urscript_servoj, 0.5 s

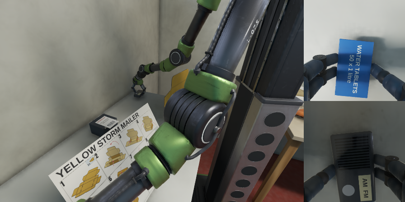R joints 36 18 54 21 -34 137, 523 -536 43, -2 -14 -99, -99 16 0, 53, tips 0 -35 145, 12 35 146, -12 35 146. L joints 42 18 54 42 -47 90, 511 559 45, 9 23 -97, 94 -35 0, 44, tips 0 30 145, 12 -31 146, -12 -31 146. Torso joints 811. Base. Camera 248 585 582, 12 -87 -48, -99 -14 0
servoj([0.6304, 0.3080, 0.9487, 0.3614, -0.5953, 2.3926]) # right
rq_move(149) # right
set_thumb([0.000, -0.035, 0.145]) # right
set_index([0.012, 0.035, 0.146]) # right
set_middle([-0.012, 0.035, 0.146]) # right
servoj([0.7392, 0.3106, 0.9338, 0.7278, -0.8275, 1.5643]) # left
rq_move(166) # left
set_thumb([0.000, 0.030, 0.145]) # left
set_index([0.012, -0.031, 0.146]) # left
set_middle([-0.012, -0.031, 0.146]) # left
set_torso([0.811])
set_base([0.000, 0.000, 0.0000])

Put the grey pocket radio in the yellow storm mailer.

servoj([0.6682, 0.2393, 1.3647, 0.4047, -1.0059, 2.3182]) # right
rq_move(179) # right
set_thumb([0.000, -0.019, 0.141]) # right
set_index([0.012, 0.022, 0.144]) # right
set_middle([-0.012, 0.021, 0.144]) # right
servoj([0.6592, 0.2369, 1.2893, 0.6083, -1.0976, 1.6967]) # left
rq_move(195) # left
set_thumb([0.000, 0.015, 0.141]) # left
set_index([0.012, -0.017, 0.143]) # left
set_middle([-0.012, -0.017, 0.143]) # left
set_base([0.000, 0.000, 0.0004])
